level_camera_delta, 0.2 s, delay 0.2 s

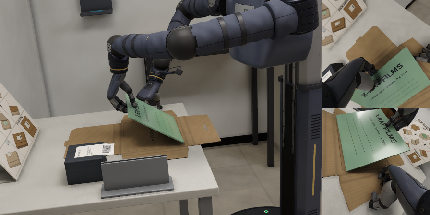R -90 618 1641, 0 100 -1, -65 -1 -76, 28, tips 16 17 107, 16 76 108, 6 44 75, -10 40 67, -21 39 59. L -148 503 1444, 55 84 3, 84 -55 0, 1, tips 16 -38 124, 21 -54 125, 4 -54 125, -12 -54 121, -28 -55 110. Camera 616, -3 34 94, 100 9 0

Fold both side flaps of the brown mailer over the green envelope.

R501505500500500499501t501500500i500502501m500500500r500500500l499500500 L475542498499501501499t501487495i499509497m500504498r501502499l503505498
